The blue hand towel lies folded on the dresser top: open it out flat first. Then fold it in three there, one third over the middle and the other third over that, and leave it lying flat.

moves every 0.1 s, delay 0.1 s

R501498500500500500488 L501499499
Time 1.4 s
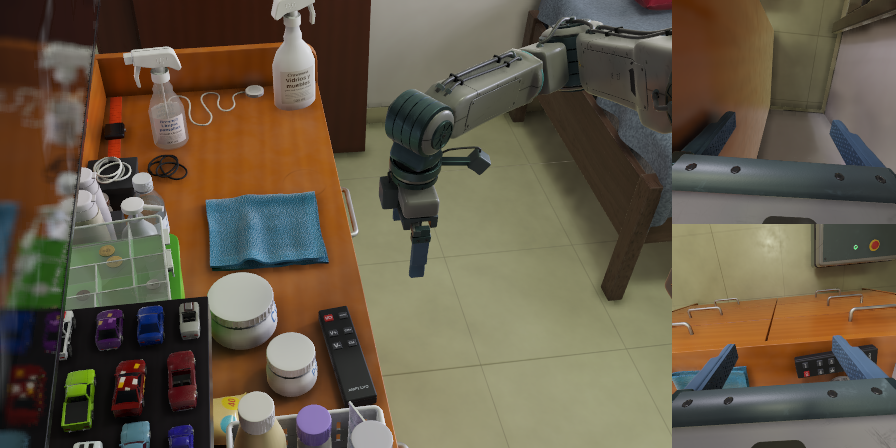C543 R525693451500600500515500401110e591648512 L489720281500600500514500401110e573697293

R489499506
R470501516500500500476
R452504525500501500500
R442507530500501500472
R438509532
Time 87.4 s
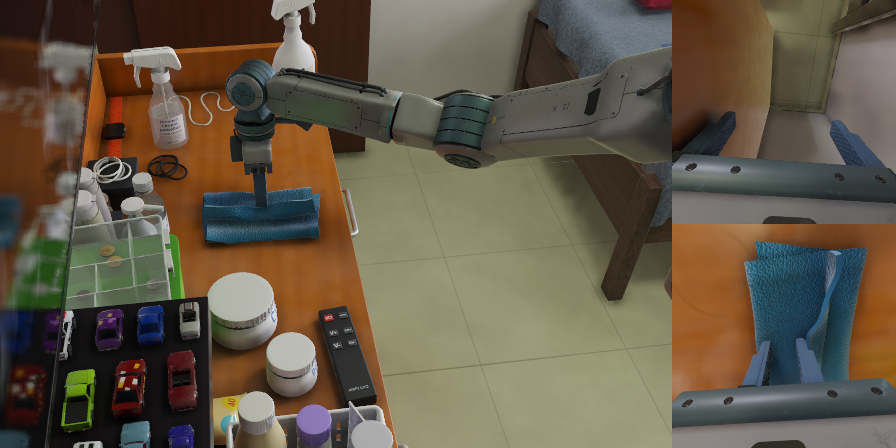C543 R465719506502599484512484402030e550665484 L489720281500600500514500401110e573697293

R503499488
R503498487500500500518
R503498486
R503497486500500500517
R503497485
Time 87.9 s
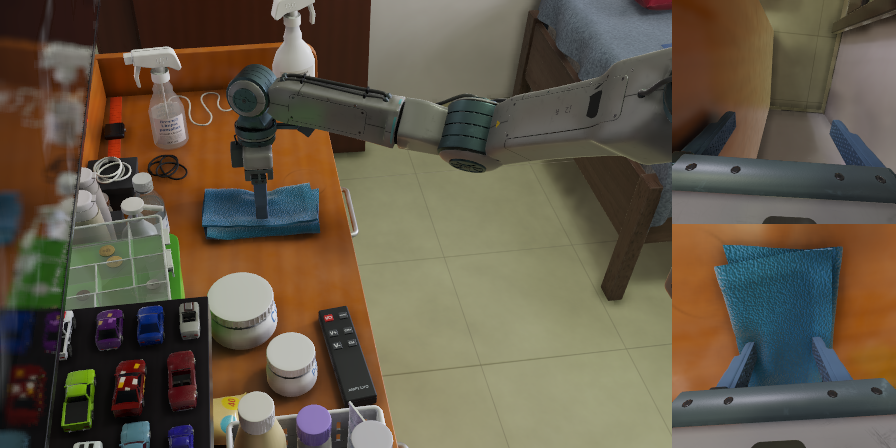C543 R466719502502599484512484402074e552666484 L489720281500600500514500401110e573697293

R503497486500501500505
R503497485
R502497486
R502496489
R501494494
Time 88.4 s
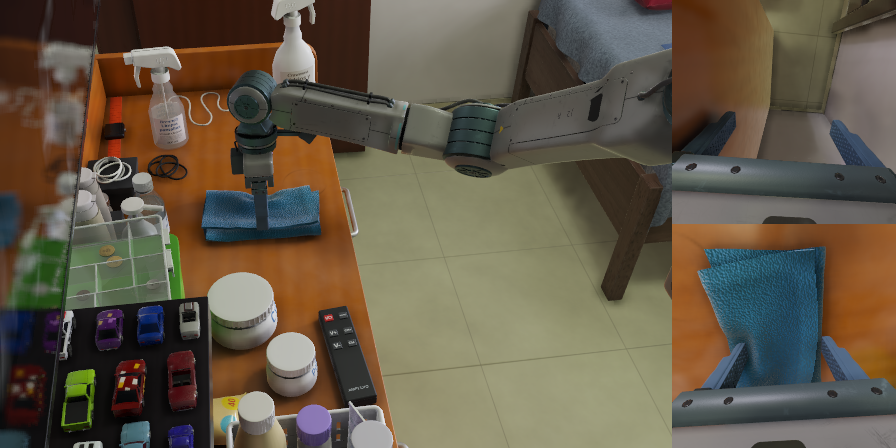C543 R467719496502599485511485402086e554669484 L489720281500600500514500401110e573697293

R501485497
R503475499501499500500
R512461502504499501500
R523451505509500501500
R532444508512500501500
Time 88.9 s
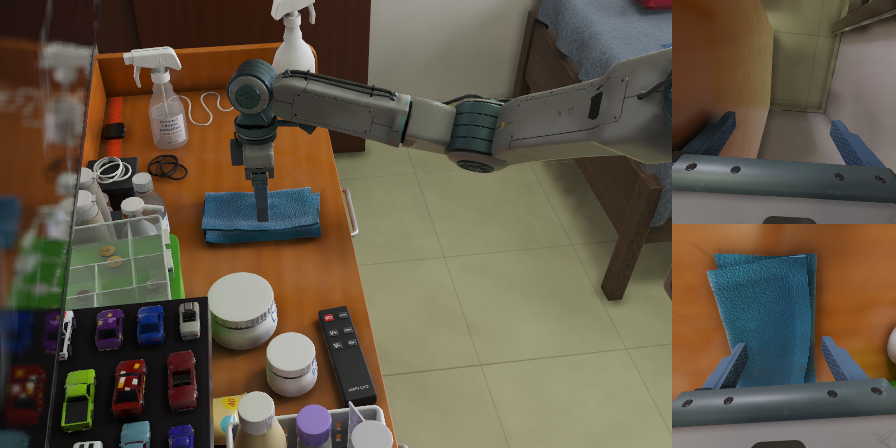C543 R468711496502599487511487402085e555668485 L489720281500600500514500401110e573697293

R534444508513500501500
R526459506510500501500
R515476502
hold
hold
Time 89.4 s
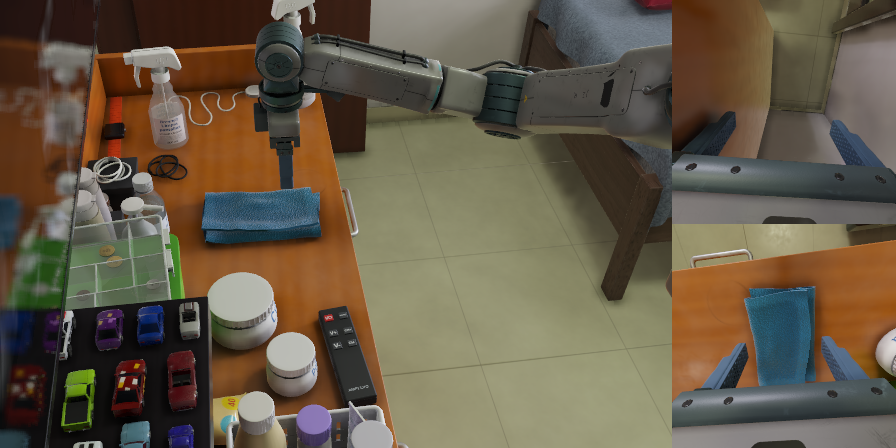C543 R477695498500600500511500401085e566661497 L489720281500600500514500401110e573697293

hold
hold
hold
hold
R502498500
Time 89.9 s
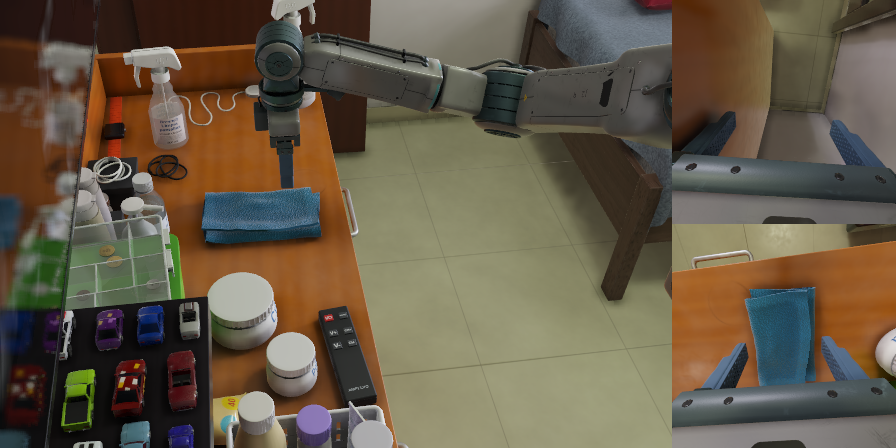C543 R478695498500600500511500401085e566660497 L489720281500600500514500401110e573697293

hold
hold
hold
hold
hold
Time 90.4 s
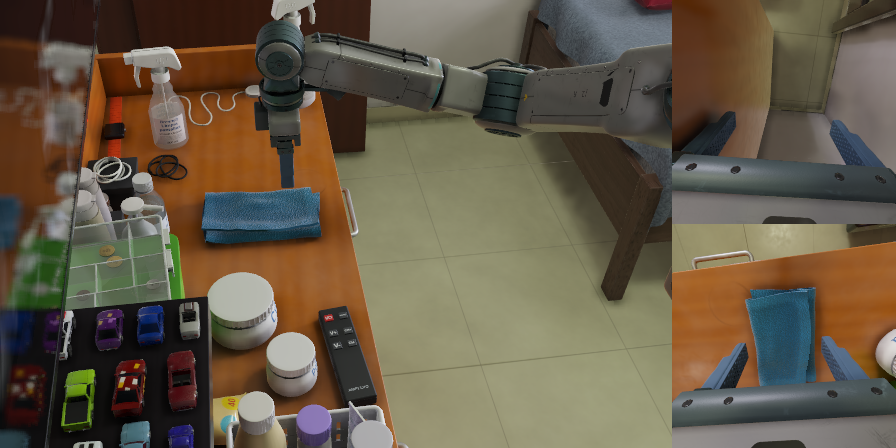C543 R478695499500600500511500401085e566660498 L489720281500600500514500401110e573697293

hold
hold
hold
hold
hold
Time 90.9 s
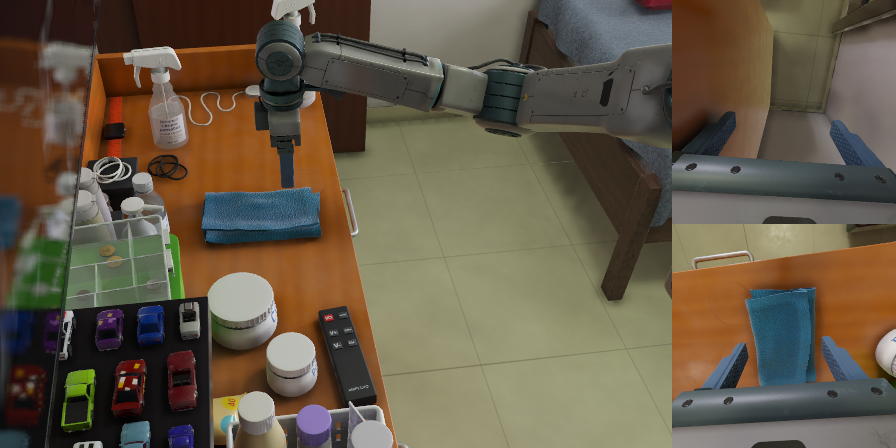C543 R478695499500600500511500401085e566660498 L489720281500600500514500401110e573697293

done
